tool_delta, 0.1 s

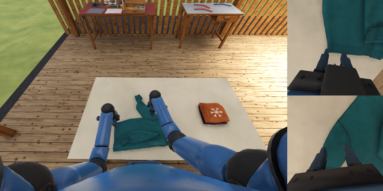R 76 841 439, 0 100 0, -25 0 -97, 50. L -216 845 341, 3 100 1, 4 1 -100, 36. Base. Head -3 54. Camera 910, 0 81 58, 100 0 0

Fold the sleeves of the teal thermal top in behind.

R495500501500499501500 L499497503499497495500 B500500500
